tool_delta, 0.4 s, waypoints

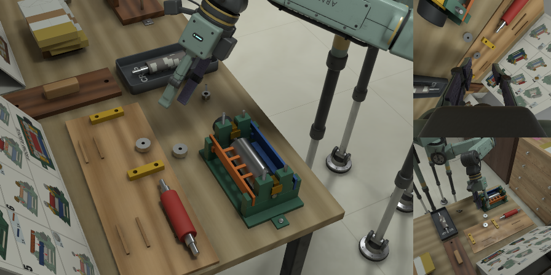R -42 598 684, -45 86 -24, -35 -42 -84, 42. Camera 1514, 2 72 70, 100 -2 0

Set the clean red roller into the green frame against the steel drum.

R566585516524509551500
